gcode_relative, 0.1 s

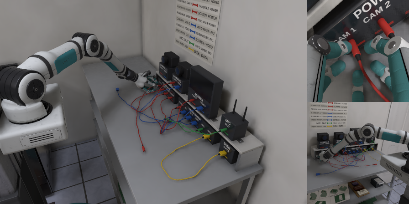R 740 462 41, 84 -4 -54, -54 0 -84, 40, tips 0 -28 147, 27 -9 147, 16 23 147, -16 22 147, -27 -9 147. Base. Camera 207 -767 755, 33 78 -53, 92 -39 0

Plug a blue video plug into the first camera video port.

G91 G1 X-4.7 Y0.1 Z8.0 A0.0 B0.0 C0.0 S59.0
M100 (thumb) 0.0 -3.6 0.0
M100 (index) 3.0 -0.8 -0.1
M100 (middle) 1.8 2.9 0.0
M100 (ring) -2.3 2.7 0.0
M100 (little) -3.4 -0.9 0.0
